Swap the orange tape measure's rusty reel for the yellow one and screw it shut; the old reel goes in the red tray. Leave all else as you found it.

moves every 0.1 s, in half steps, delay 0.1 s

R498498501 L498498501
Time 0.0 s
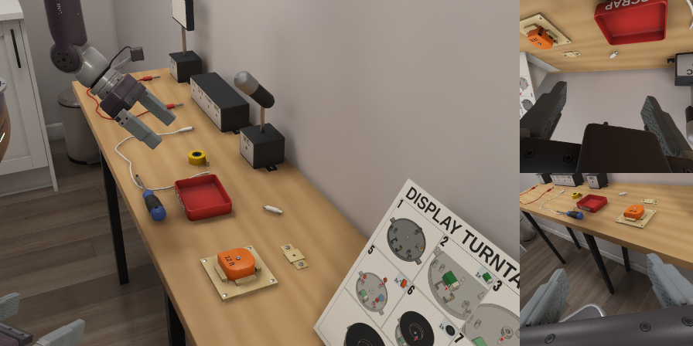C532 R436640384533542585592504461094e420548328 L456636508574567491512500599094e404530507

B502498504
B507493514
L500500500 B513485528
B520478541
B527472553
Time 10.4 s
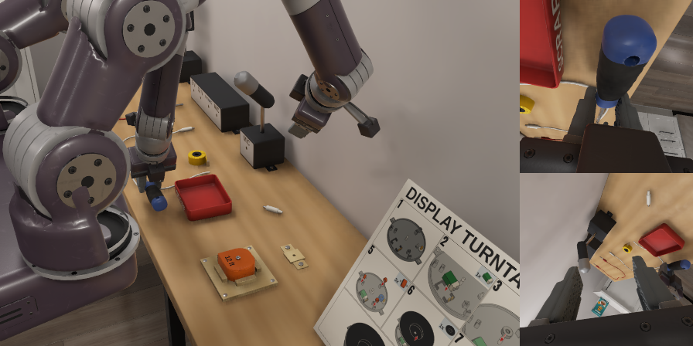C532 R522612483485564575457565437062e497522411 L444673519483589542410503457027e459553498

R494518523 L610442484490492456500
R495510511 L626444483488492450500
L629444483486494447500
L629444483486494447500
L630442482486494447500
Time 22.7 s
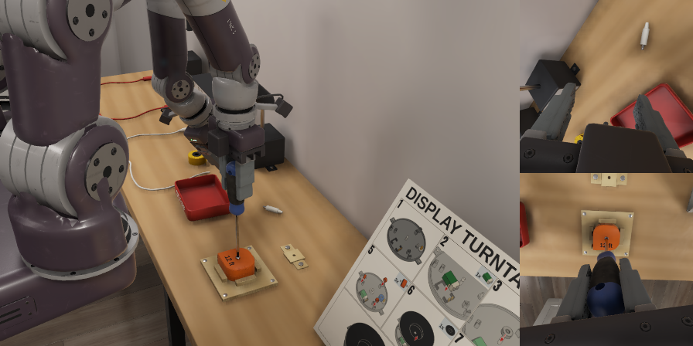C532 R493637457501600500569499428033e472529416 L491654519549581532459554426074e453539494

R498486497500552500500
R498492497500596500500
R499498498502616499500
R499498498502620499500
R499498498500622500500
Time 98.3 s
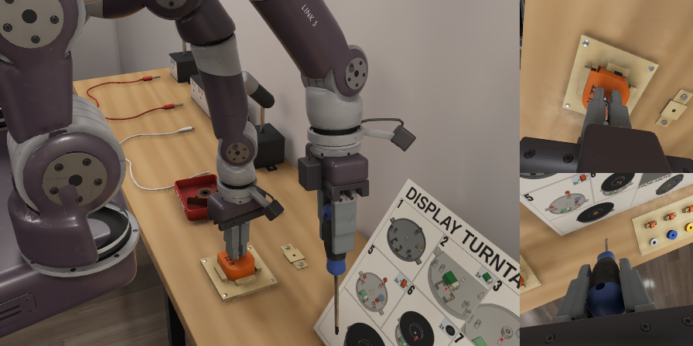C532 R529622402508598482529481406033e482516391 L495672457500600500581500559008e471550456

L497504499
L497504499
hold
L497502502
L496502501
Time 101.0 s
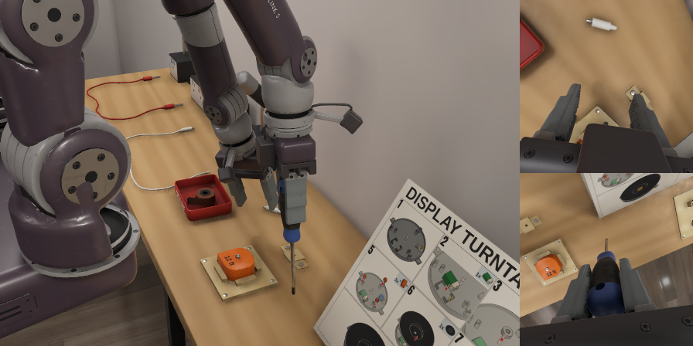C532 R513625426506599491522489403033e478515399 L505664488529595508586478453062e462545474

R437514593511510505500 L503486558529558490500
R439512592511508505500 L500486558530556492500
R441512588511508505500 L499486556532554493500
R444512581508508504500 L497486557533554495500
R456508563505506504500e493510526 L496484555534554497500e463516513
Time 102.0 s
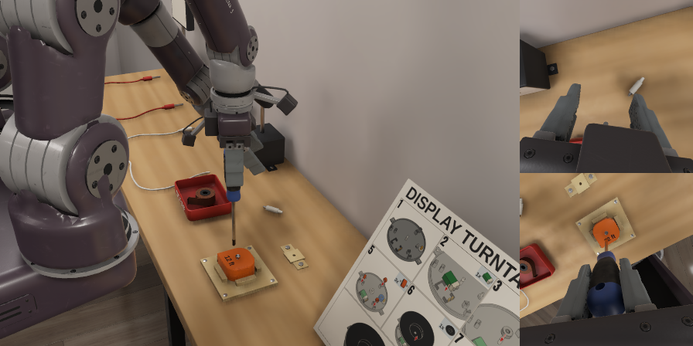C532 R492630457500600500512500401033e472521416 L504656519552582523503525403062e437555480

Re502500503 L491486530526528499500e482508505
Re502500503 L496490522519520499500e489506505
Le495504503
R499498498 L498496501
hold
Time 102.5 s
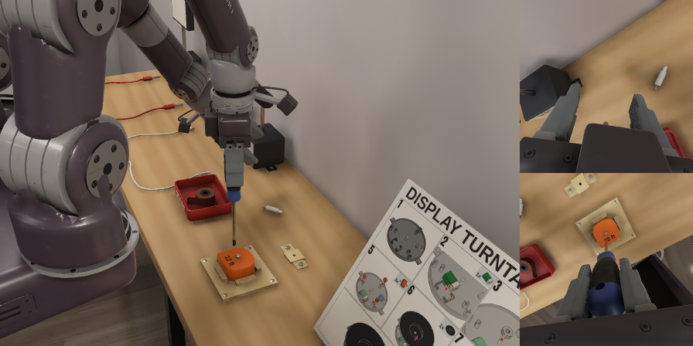C532 R492631457500600500512500401033e472521416 L503654525557578526484542410062e432558481

hold
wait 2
L499500496
hold
L501498497
hold
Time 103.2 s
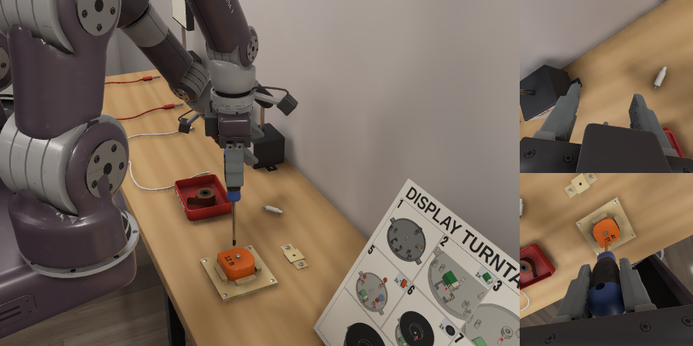C532 R492631457500600500512500401033e472521416 L503653525557578526485542410062e432558481

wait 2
R503508498
R509518496
R508520497
R502516499
R499512498
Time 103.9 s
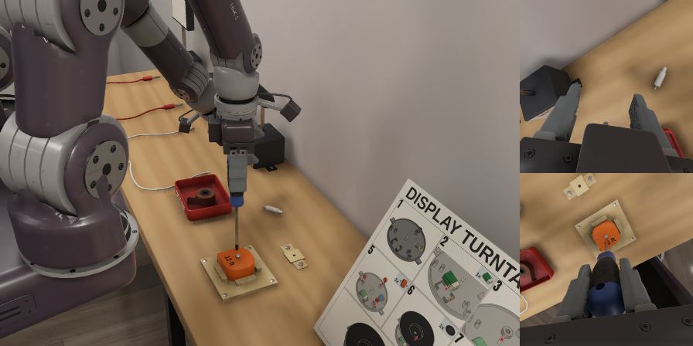C532 R493634457500600500512500401033e474523418 L503653525557578526485542410062e432558481

R498508497
R498510497
R499512498
R499508498
hold
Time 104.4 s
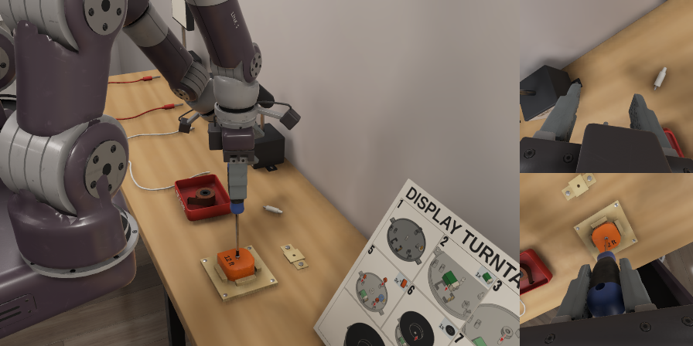C532 R493637457500600500512500401033e474525419 L503653525557578526485542410062e432558481

hold
R499504498500546500500
R498504497500594500500
R498504497502614499500
R498504497502616499500
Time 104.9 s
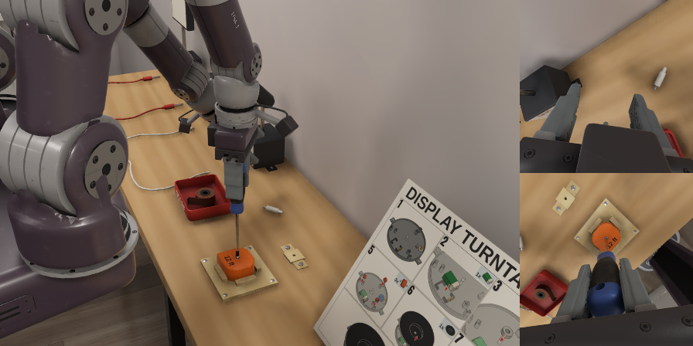C532 R493637457500600500469500405033e474525420 L503654525557578526485542410062e432558481

R498504497502616499500
R499504498500616500500
R499504498500616500500
R499504498502616499500
R498504497502618499500
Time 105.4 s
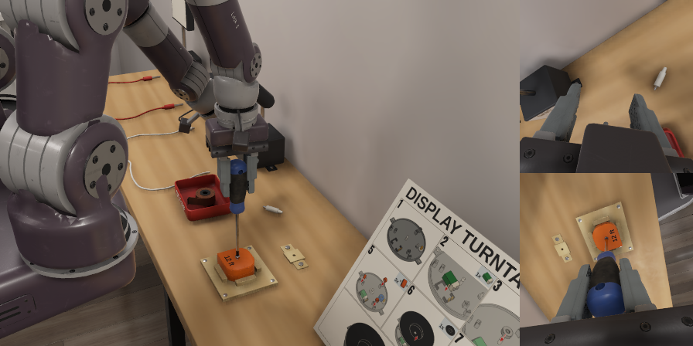C532 R493637457500600500402500480033e474525420 L503653525557578526485542410062e432558481

R498504497502616499500
R499504498502616499500
R499504498502616499500
R499504498502618499500
R499504498502618499500
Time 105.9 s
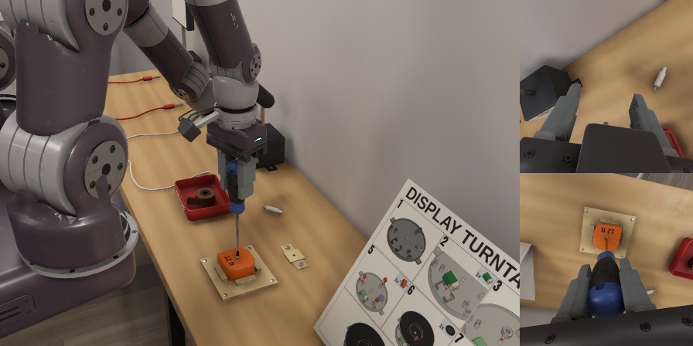C532 R493637457500600500435500576033e474525420 L503653525557578526485542410062e432558481

R499504498502616499500
R499504498502616499500
R499504498502616499500
R499504498502616499500
R499504498502616499500
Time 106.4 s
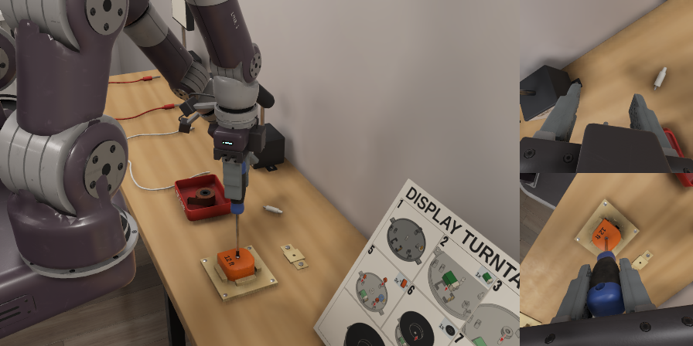C532 R493637457500600500534500594033e475525420 L503653525557578526485542410062e432558481

R499504498502616499500
R499504498502618499500
R499504498502618499500
R499504498502616499500
R498504497502608499500
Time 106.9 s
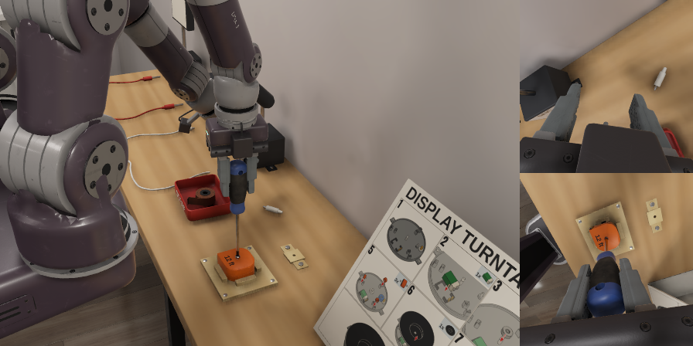C532 R493637457500600500599500516033e475525420 L503653525557578526485542410062e432558481

R498496497502564499500
R498488497500510500500
R499486498500448500500
R499492498500404500500
R499496498500382500500 L498498497
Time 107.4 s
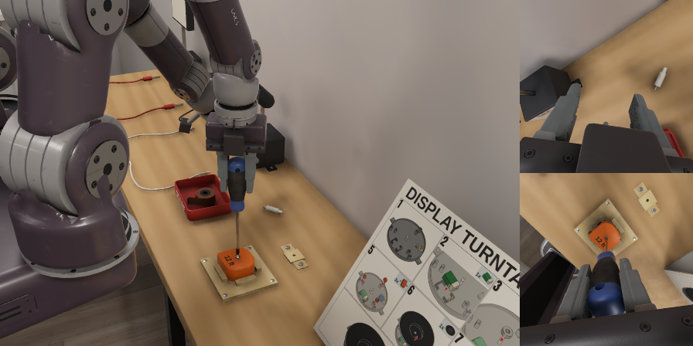C532 R493636457500600500600500504033e474524419 L503653525557578526485542410062e432558481

R499498498498378501500
R499498498498378501500
R499498498501378502500
R498498497501378502500
R498498497500380500500
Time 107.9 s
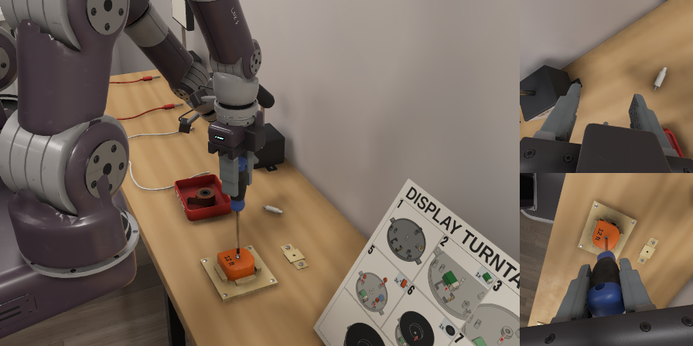C532 R493635457500600500540500592033e474523419 L503653525557578526485542410062e432558481

R498498497498380501500
R498498497498378501500
R499498498500378500500
R499498498500378500500
R499498496498378501500
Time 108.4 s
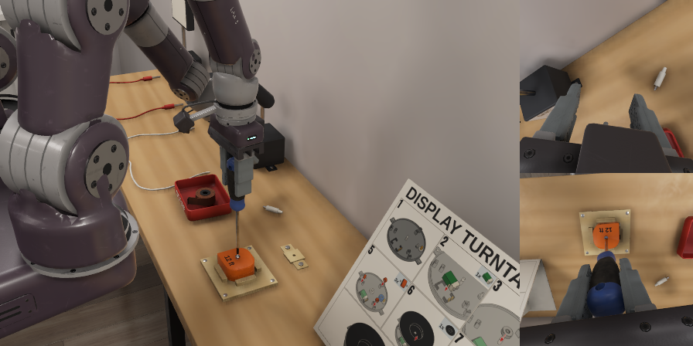C532 R493635457500600500436500577033e474523419 L503653525557578526485542410062e432558481

R499498496498378501500
R499500498500378500500
R499500498500378500500
R499498498500380500500
R501496497500378500500
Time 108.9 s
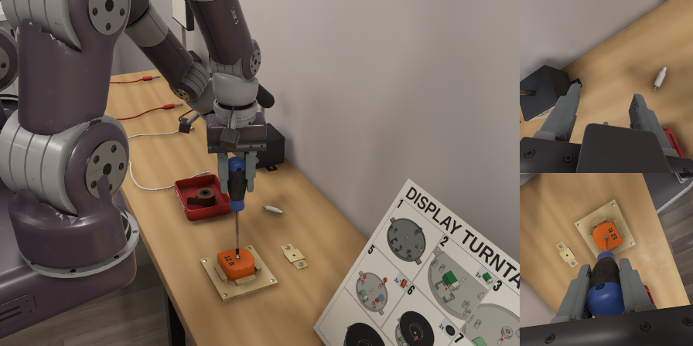C532 R493636457500600500403500476033e474523420 L503653525557578526485542410062e432558481

R501498497500378500500
R499498498498382501500
R499500498498398501500
R499502498501422502500
R499508498503456501500
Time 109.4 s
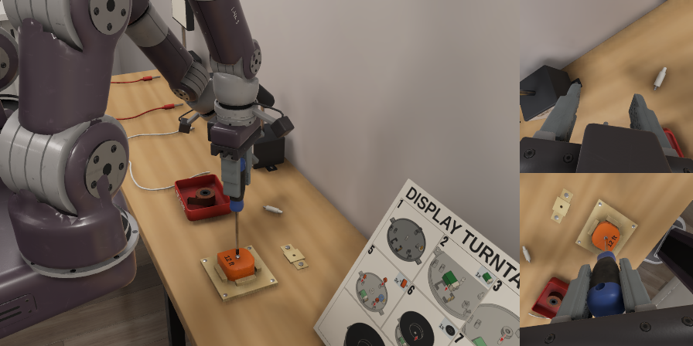C532 R493636457500600499470500405033e474523420 L503653525557578526485542410062e432558481

R499512498
R499508498
R499504498500500500500
hold
hold
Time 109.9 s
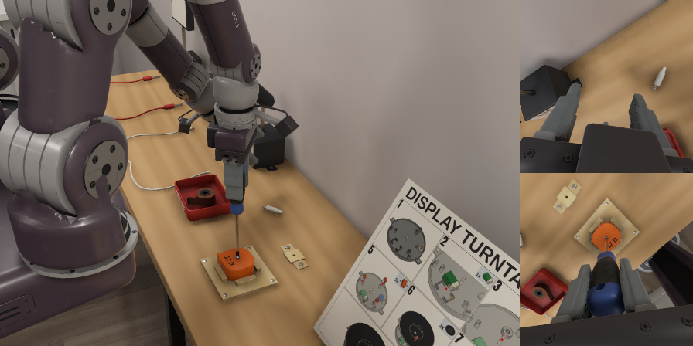C532 R493637457500600500482500402033e475524421 L503653525557578526485542410062e432558481

R499504498500548500500
R498504497500598500500
R498504497502620499500
R498504497502620499500
R499504498500620500500
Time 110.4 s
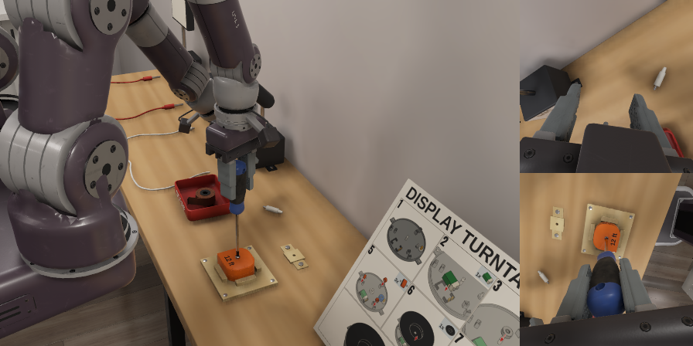C532 R493637457500600500425500433033e475524421 L503653525557578526485542410062e432558481

R499504498500620500500
R498504497500622500500
R498504497502620499500
R498504497502620499500
R499504498502620499500
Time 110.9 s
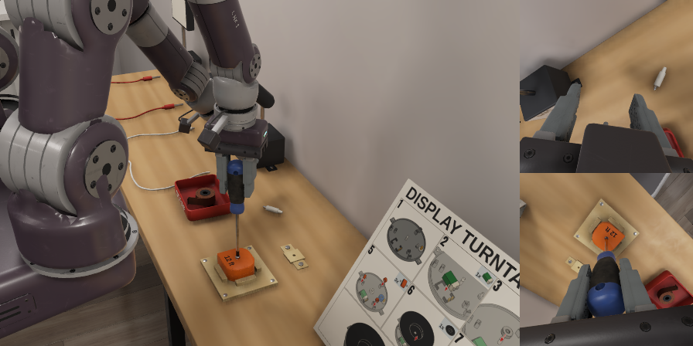C532 R493637457500600500406500535033e475524421 L503653525557578526485542410062e432558481

R499504498500620500500
R499504498500620500500
R499504498502622499500
R498504497502622499500
R499504498502622499500
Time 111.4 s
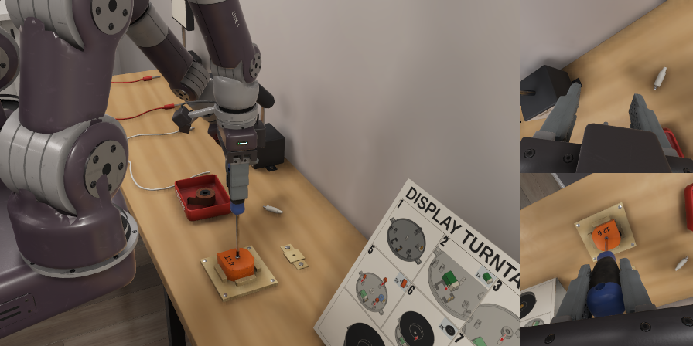C532 R493637457500600500487500599033e475524421 L503654525557578526485542410062e432558481

R499504498502620499500
R499504498502620499500
R499504498502622499500
R499504498502622499500
R499504498502620499500
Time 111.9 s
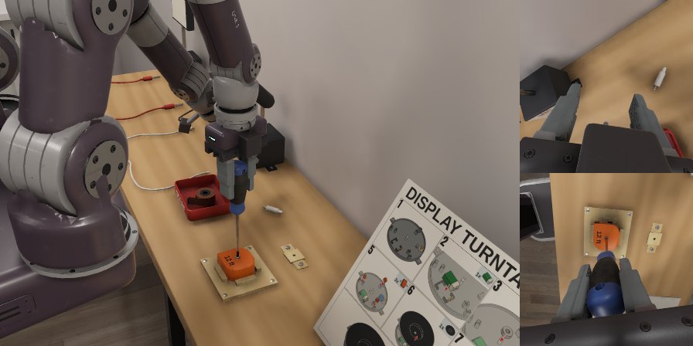C532 R493637457500600500582500558033e475524421 L503653525557578526485542410062e432558481

R499504498502620499500
R499504498502612499500
R499496498500568500500
R499488498500512500500
R499486498500450500500
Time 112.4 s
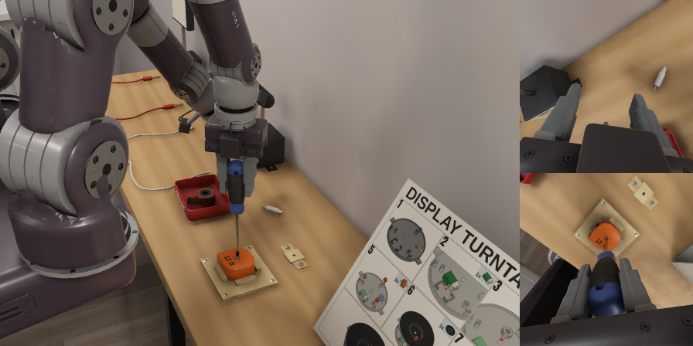C532 R493637457500600500598500479033e475524421 L503654525557578526485542410062e432558481

R498492497500404500500
R498496497501382502500
R498498497501378502500
R499498498500378500500
R499498498500380500500
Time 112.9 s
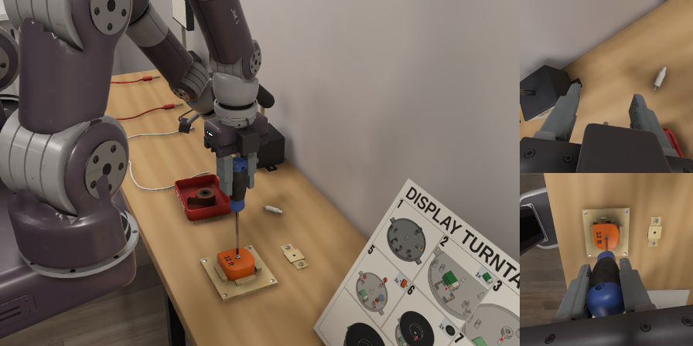C532 R493636457500600500576500565033e475523420 L503653525557578526485542410062e432558481

R499498498498380501500
R499498498498378501500
R499498498500378500500
R498498497501378502500
R498498497498378501500
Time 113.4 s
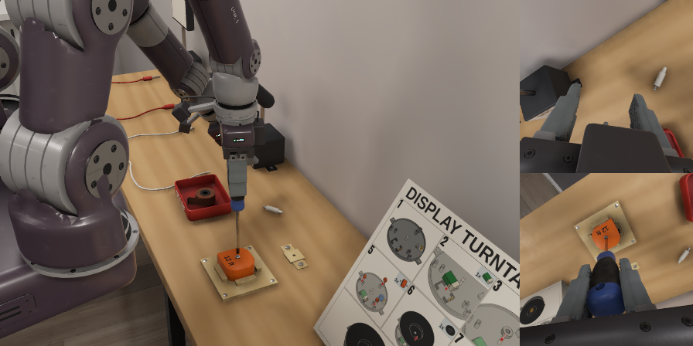C532 R493635457500600500475500597033e475523420 L503653525557578526485542410062e432558481

R499498496498380501500
R501500497500380500500
R501500497500378500500
R499498498500376500500
R498498497500378500500
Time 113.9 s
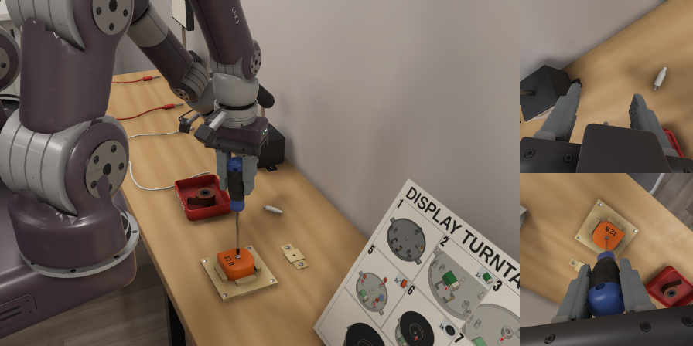C532 R493636457500600500402500520033e475523420 L503653525557578526485542410062e432558481

R498498497500380500500
R499498498498378501500
R499498498498378501500
R502498499500382500500
R502498499501398502500
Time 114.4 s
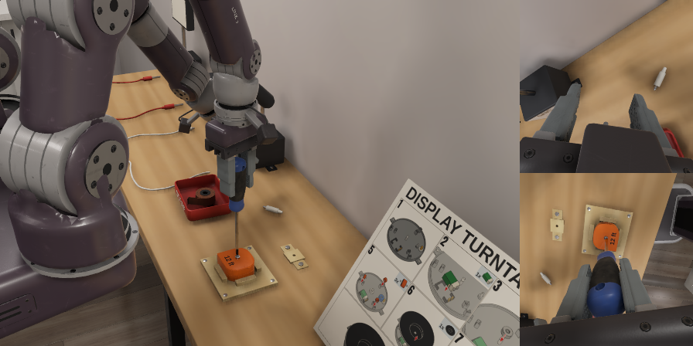C532 R493636457500600499438500421033e475522421 L503653525557578526485542410062e432558481

R499502498500422500500
R499508498502456499500
R498512497
R498508497
R499504498500500500500
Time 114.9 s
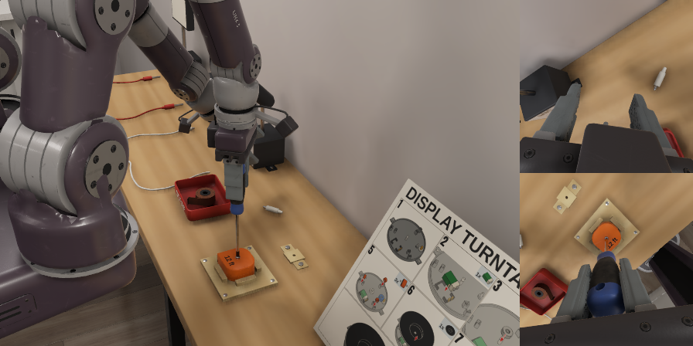C532 R493637457500600500482500402033e475523421 L503653525557578526485542410062e432558481

hold
hold
R498504497500548500500
R498504497500598500500
R498504497502618499500e499508496 Le500498500
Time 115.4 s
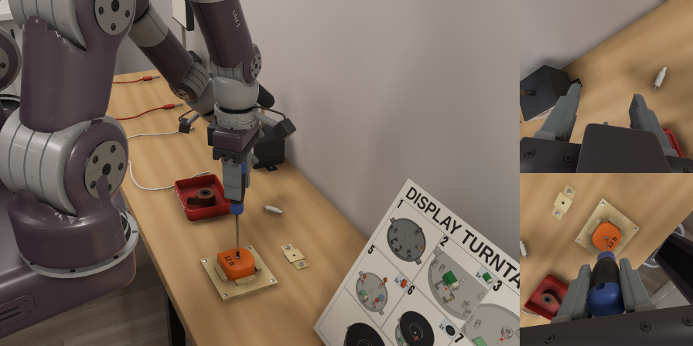C532 R493637457500600500461500408033e475523421 L503654525557578526485542410062e432558481

R498504497502620499500
R498504497502622499500
R499504498500622500500
R499504498500620500500
R498504497502620499500
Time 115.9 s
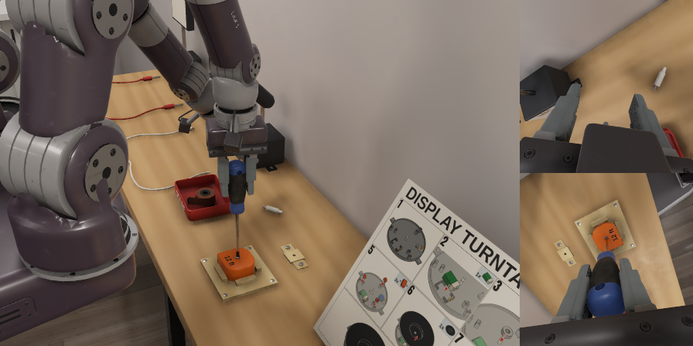C532 R493637457500600500400500492033e475524421 L503653525557578526485542410062e432558481

R498504497502620499500
R498504497502620499500
R499504498500622500500
R499504498500622500500
R499504498502622499500
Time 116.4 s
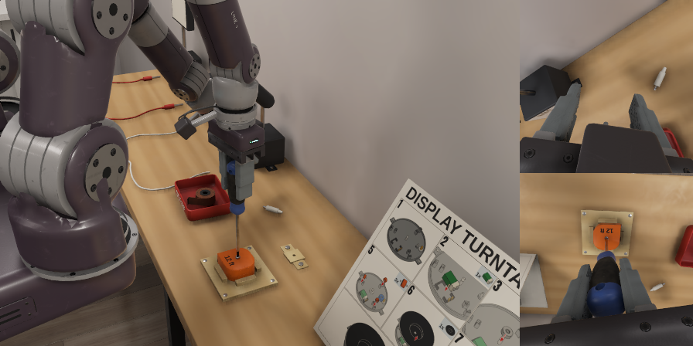C532 R493637457500600500447501585033e475524421 L503653525557578526485542410062e432558481

R498504497502620499500
R499504498502620499500
R499504498502620499500
R499504498502620499500
R499504498502620499500
